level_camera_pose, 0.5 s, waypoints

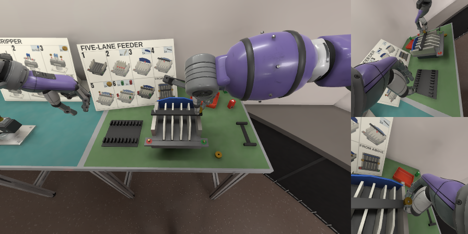R 87 353 340, -1 100 0, 47 1 88, 18, tips 14 28 124, 24 61 125, 6 61 125, -10 43 56. L -306 307 291, 0 100 0, -77 0 -64, 16, tips 15 -32 124, 24 -62 125, 6 -62 125, -10 -41 65. Base. Head 0 50. Camera 503, 0 76 64, 100 0 0
R522588335499600500547501588018t500500500i500500500m500500500r500500500 L424577323500600500423500436016t500500500i500500500m500500500r500500500 B500500500 E500500

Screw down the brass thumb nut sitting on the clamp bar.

R522588335500600500599500517003t503515496i498491498m500493497
